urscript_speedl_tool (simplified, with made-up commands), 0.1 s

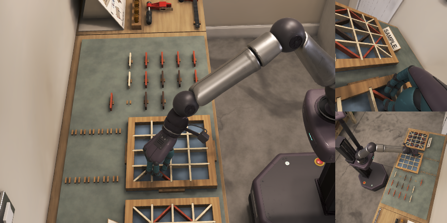R -42 1203 772, -2 100 -3, -73 -3 -69, 10, tips 15 34 124, 24 59 125, 7 60 125, -10 43 57, -22 41 51. Base. Camera 1254, -1 77 64, 100 2 0

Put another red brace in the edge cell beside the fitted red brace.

speedl(in_tool([-0.118, -0.019, -0.055, -0.01, -0.02, 0.26]), a=5)
rq_move(223)
set_thumb([0.000, 0.000, 0.000])
set_index([0.000, 0.000, 0.000])
set_middle([0.000, 0.000, 0.000])
set_ring([0.000, 0.020, -0.015])
set_little([-0.011, 0.008, -0.008])
set_base([0.000, 0.000, 0.00])
